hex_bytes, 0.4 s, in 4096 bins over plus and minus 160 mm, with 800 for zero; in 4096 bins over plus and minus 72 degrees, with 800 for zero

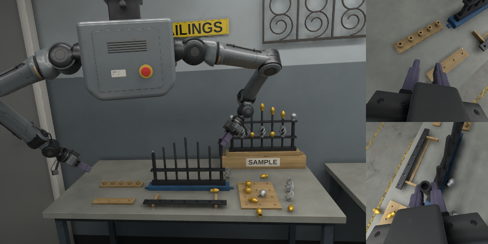R 172 454 1356, -65 71 -28, -39 1 92, 18. L -522 530 1310, 56 70 44, 62 0 -79, 29. Base. Camera 1468, -1 24 97, 100 6 0

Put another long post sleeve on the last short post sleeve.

5F4804A08809801809FFF800800800800800800B06800800800
